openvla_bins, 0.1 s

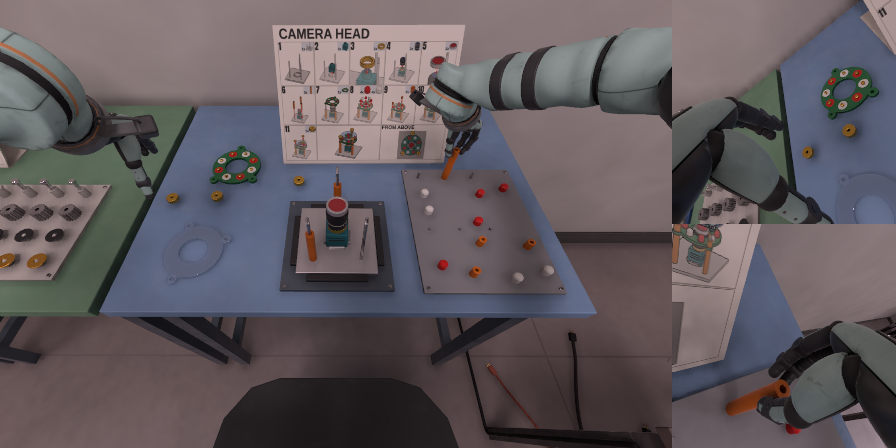R 270 -166 635, 0 57 82, 86 -41 29, 19, tips 13 24 104, 20 55 105, 6 55 105. L -286 -84 428, 0 58 82, 34 77 -54, 81, tips 13 10 103, 18 -89 104, 3 -90 105. Base. Head 0 48. Camera 508, 0 -57 -82

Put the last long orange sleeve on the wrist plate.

128 128 128 128 128 128 35 128 128 128 128 127 128 128 127 128 128 128 128 128 128 128 255 128 128 128 128 128 128 128 128 128 128 128 128 128 128
